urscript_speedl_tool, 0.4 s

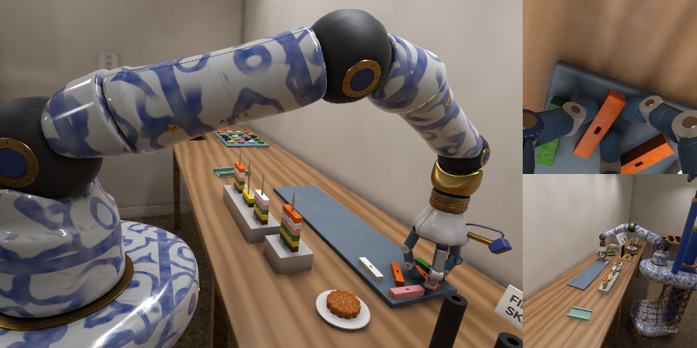R 349 353 507, 0 100 -1, -99 0 -17, 23, tips 0 -20 147, 16 10 147, -17 10 147. Base. Camera 383, 2 31 95, 100 -7 0

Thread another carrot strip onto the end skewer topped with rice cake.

speedl(in_tool([-0.001, 0.002, -0.025, 0.00, 0.00, 0.00]), a=5)
rq_move(247)
set_thumb([0.000, 0.006, -0.003])
set_index([-0.010, -0.006, -0.005])
set_middle([0.008, -0.005, -0.003])
set_base([0.000, 0.000, 0.000])
